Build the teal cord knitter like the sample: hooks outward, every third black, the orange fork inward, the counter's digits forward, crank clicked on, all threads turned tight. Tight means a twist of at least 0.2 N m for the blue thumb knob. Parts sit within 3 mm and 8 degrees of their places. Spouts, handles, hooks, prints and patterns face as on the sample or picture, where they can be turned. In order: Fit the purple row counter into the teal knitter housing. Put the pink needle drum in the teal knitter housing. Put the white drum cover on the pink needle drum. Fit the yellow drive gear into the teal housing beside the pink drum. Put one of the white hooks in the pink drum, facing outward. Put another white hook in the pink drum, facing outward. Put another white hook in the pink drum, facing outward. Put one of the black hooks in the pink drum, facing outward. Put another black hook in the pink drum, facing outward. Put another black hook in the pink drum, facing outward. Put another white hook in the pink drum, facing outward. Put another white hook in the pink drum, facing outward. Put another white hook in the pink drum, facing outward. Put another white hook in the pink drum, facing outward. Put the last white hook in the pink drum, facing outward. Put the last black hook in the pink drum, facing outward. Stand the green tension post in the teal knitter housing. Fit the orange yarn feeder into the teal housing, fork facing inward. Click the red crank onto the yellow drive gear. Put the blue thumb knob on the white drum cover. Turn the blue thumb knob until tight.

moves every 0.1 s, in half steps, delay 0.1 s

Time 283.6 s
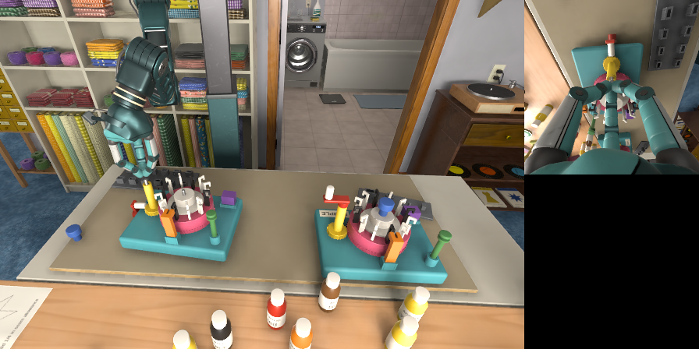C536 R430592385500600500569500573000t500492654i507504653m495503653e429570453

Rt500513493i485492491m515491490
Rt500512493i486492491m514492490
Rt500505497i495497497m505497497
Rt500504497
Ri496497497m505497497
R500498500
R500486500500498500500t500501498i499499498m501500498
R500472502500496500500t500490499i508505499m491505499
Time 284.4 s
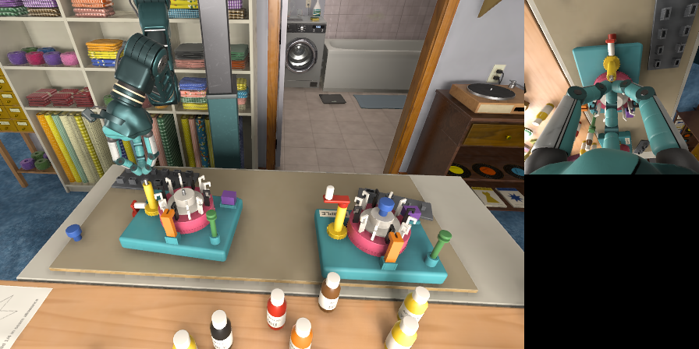C536 R430590385500600500569500573000t500492653i507504653m494503653e429569452

R500458502500492500500t500482500i515509500m483510500
R498452502500490500500t500483500i515509500m483510500
R498472502500492500500
R500500502m495503500
R500514502
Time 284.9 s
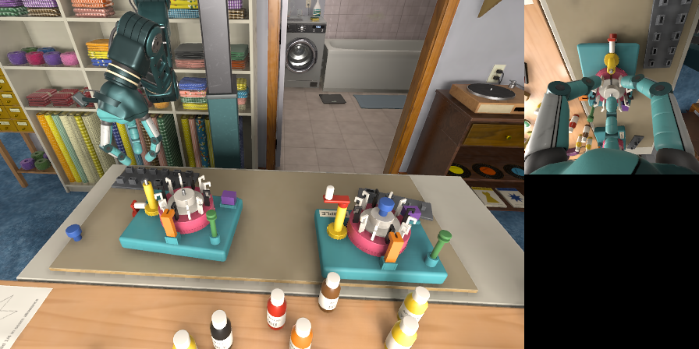C536 R430582386500600500564500577036t500473652i523513652m477513652e429565450

hold
Rt500501500i499500500m501500500
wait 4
R500502500
Re498494504
Re498488508
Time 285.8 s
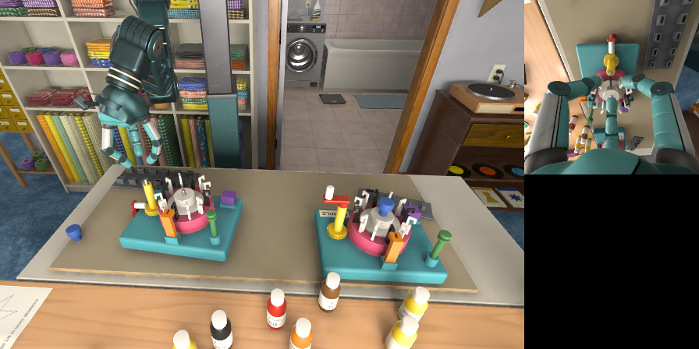C536 R430584386500600500564500577036t500474652i523513652m477513652e429567450

Re497482512
Re497482514
Re497480512
R500500500e498482510
Re498486508
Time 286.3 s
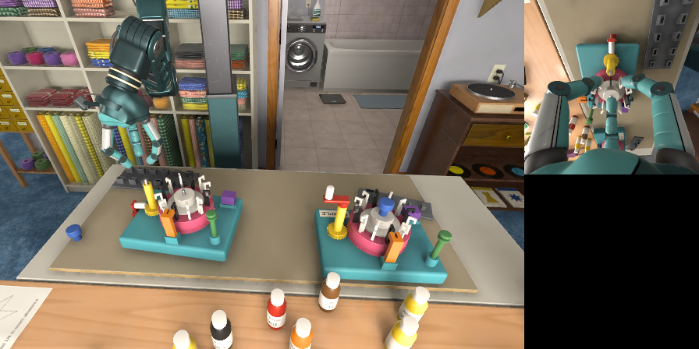C536 R430584386500600500564500577036t500474652i523513652m477513652e428562453

R500498500
hold
hold
R498502500502512496500t500504500i497498500m503498500
R496508502504524494500t500504499i494497498m506496498
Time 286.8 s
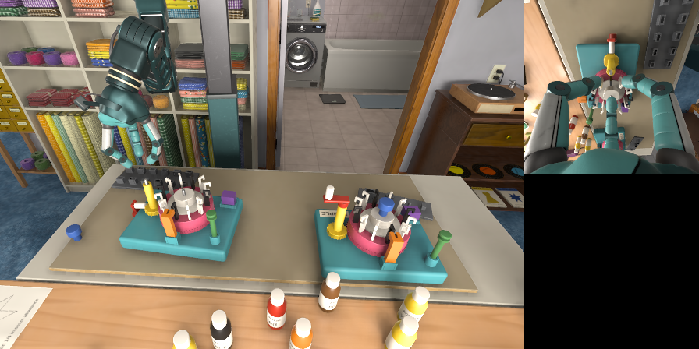C536 R430584386500600500564500577036t500474652i523513652m477513652e428561454

R492516502504540494500t500501500i499500500m501499500
R488524503504552494500t500502499i497498499m503498499
R482528503502556496500t500510496i489493495m512493494
R478532503502556500500t500500501i500500501m501500500
R472540503500560504500t500506498i492496497m508495497
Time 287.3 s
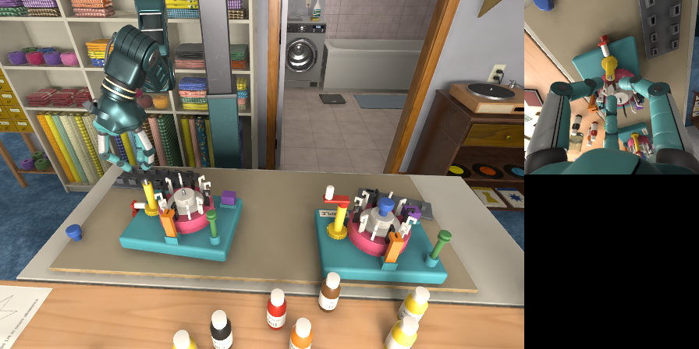C536 R428588386505600502587494549022t500479651i517510650m484509650e427558452

R466548502498564506500t500495503i506503504m493504504
R466554506498558508500
R472554509500548508500i506503503
R480554507502540504500
R488550503502536500500
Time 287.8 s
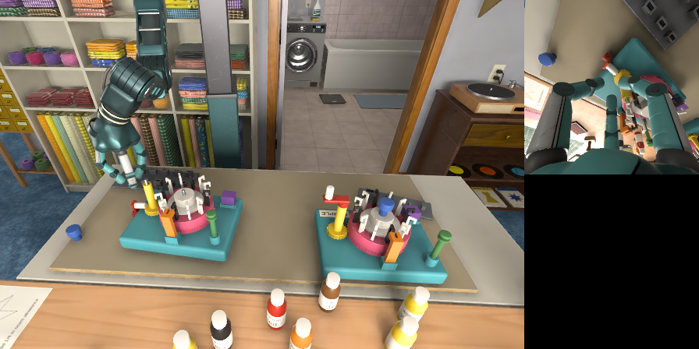C536 R420601388501600499600499500026t500478653i518511653m482511652e425558451

R496538502500522500500
R500526502500508500500
R500512500
R500504500
hold
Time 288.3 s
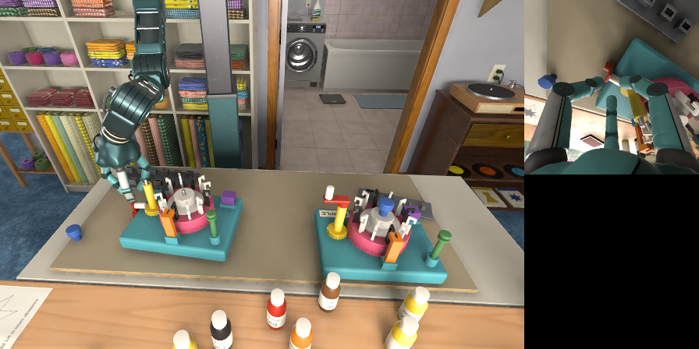C536 R418610388500600500599500483028t500477653i519511653m481511653e424557450

hold
R500508500
R498518500500498500500
R498526500
R500528500
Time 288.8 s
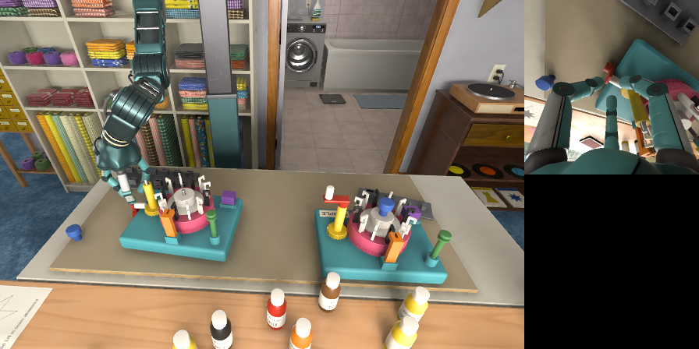C536 R418612388500600500599500484028t500477653i519511653m481511653e424557450

R500528500
R500526500
R500524500
R500518500
R500510500
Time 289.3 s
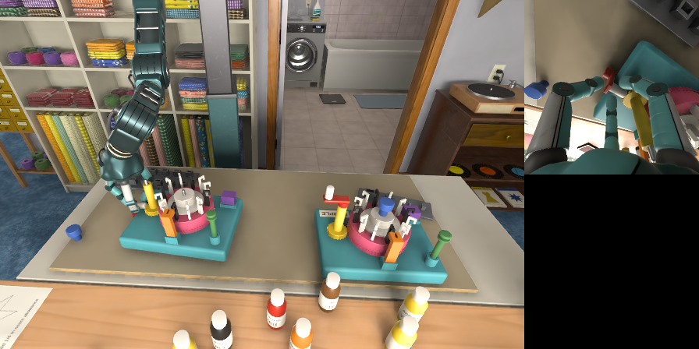C536 R418619388500600500599500484028t500477653i519511653m481511653e424556450

hold
hold
Rt500504500i497498500m503499500
Rt500506500i495497500m504497500
Rt500506500m505497500
Rt500506500i495497500m505497500
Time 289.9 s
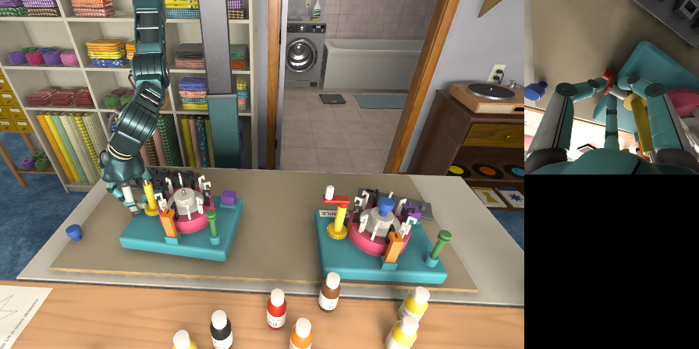C536 R418620388500600500599500484021t500482653i516509653m483510653e424556450

Rt500506500i495497500m505497500
Rt500503498i496498498m504498498
Rt500508495i489494493m511494493
Rt500513492i482490488m518490488
Rt500515492i481489488m519489488
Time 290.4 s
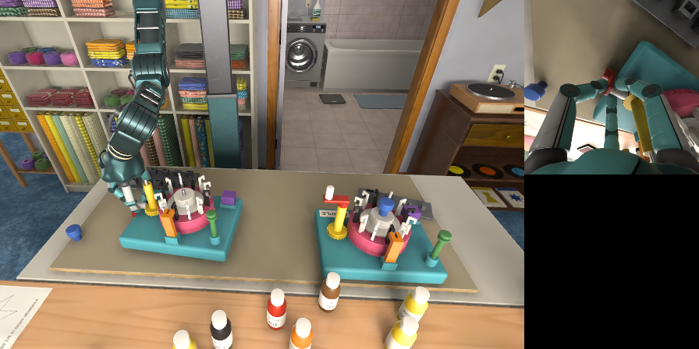C536 R418620388500600500599500484014t500486652i513508652m486508652e424556450

hold
Rt500513494
hold
hold
R500484500
R500466500
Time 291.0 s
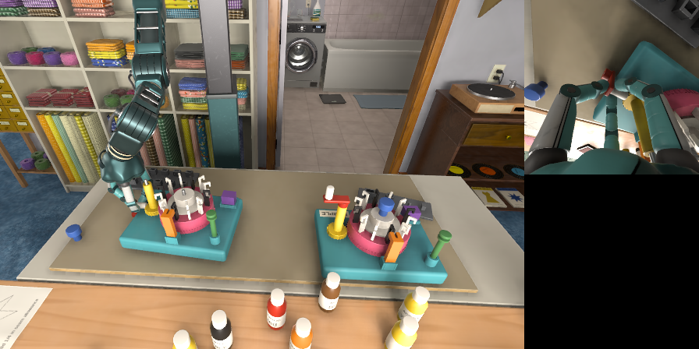C536 R418620388500600500599500484012t500487652i513508652m486508652e424556450

R500448500
R500438500
R500436494498498500500
R499442486494494502500
R497440478490492501500
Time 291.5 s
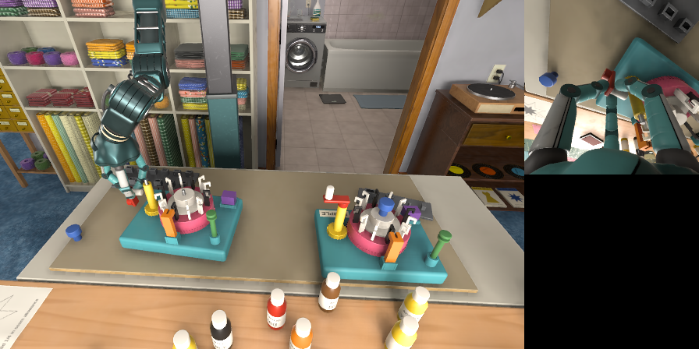C536 R418607387500600499599500484012t500487652i513508652m486508652e424556450

R495434472488490501500
R495440472488492495500
R497456476491494486500
R501478482493496474500
R505494488494500466500
